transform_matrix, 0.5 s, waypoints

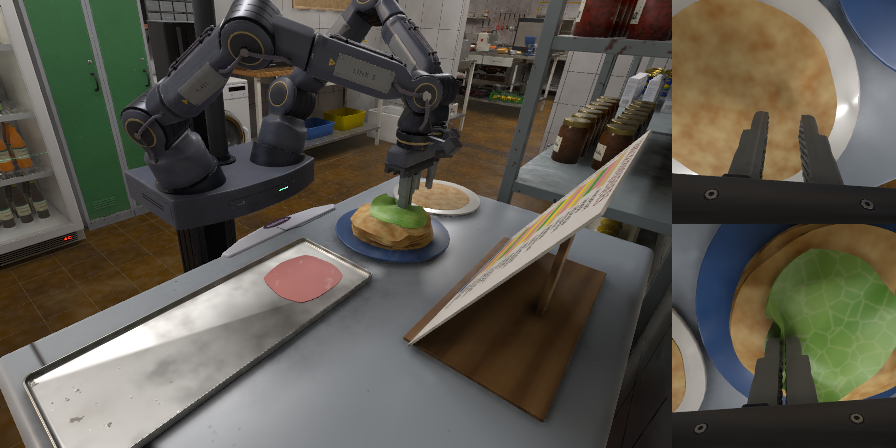R 551 76 65, 0 0 -100, -2 -100 0, 3. L 504 235 47, 0 0 -100, -59 -81 0, 23. Base. Camera 920 -577 402, -57 67 -48, 75 67 4
right matrix: 1.000 -0.024 -0.003 0.551 -0.024 -1.000 0.000 0.076 -0.003 0.000 -1.000 0.065; gripper: 0.003
left matrix: 0.808 -0.590 0.000 0.504 -0.590 -0.808 0.001 0.235 0.000 -0.001 -1.000 0.047; gripper: 0.023
base: 0.000 0.000 0.000

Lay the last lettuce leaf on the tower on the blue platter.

right matrix: 1.000 -0.024 -0.002 0.550 -0.024 -1.000 0.002 0.075 -0.002 -0.002 -1.000 0.051; gripper: 0.005
left matrix: 0.808 -0.590 0.000 0.504 -0.590 -0.808 0.002 0.235 -0.001 -0.002 -1.000 0.046
